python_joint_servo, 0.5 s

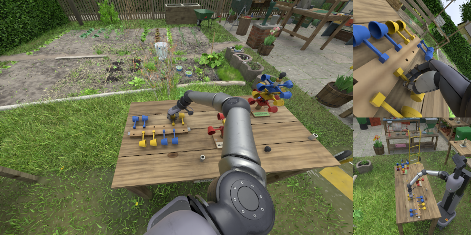R joints 93 56 57 65 -31 -52 -80, 535 -289 40, -6 5 -100, 48 88 1, 5, tips 13 31 104, 20 49 105, 5 49 105, -8 34 56. Torso joints 757. Base. Head -33 50. Camera 116 -44 645, 54 -35 -77, -54 -84 0
arm.servo_j([1.615, 0.984, 0.989, 1.132, -0.535, -0.916, -1.398])
arm.gripper.move(0.005)
arm.move_thumb(0.013, 0.031, 0.104)
arm.move_index(0.020, 0.049, 0.105)
arm.move_middle(0.005, 0.049, 0.105)
arm.move_ring(-0.008, 0.034, 0.056)
torso.move(0.757)
base.move(0.000, 0.000, 0.000)
head.move(-0.576, 0.871)

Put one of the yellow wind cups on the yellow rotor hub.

arm.servo_j([1.652, 0.998, 0.982, 1.156, -0.553, -0.928, -1.370])
arm.gripper.move(0.000)
arm.move_thumb(0.014, 0.046, 0.099)
arm.move_index(0.019, 0.042, 0.103)
arm.move_middle(0.005, 0.041, 0.102)
arm.move_ring(-0.008, 0.034, 0.052)
head.move(-0.573, 0.871)
